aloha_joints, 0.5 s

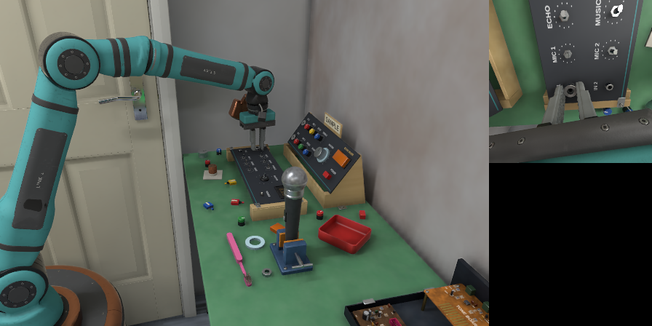R joints -36 19 88 0 72 -78, 688 460 57, 0 0 -100, -91 -42 0, 19. Camera 730 -729 571, -7 90 -44, 100 7 -1
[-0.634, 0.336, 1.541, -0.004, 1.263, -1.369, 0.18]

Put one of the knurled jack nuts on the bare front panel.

[-0.634, 0.334, 1.546, -0.002, 1.254, -0.133, 0.00]
